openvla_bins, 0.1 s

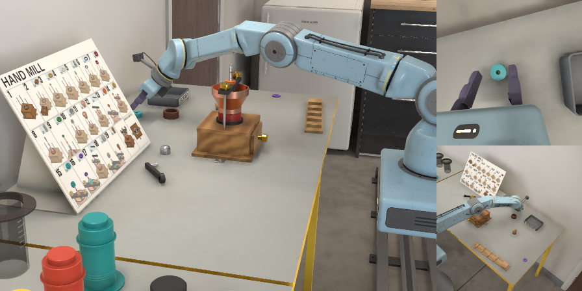R -228 -134 1811, -65 64 41, 24 -34 91, 50. Base. Camera 1312, 2 -94 -35

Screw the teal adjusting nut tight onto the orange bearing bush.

126 134 128 128 128 128 179 128 128 128
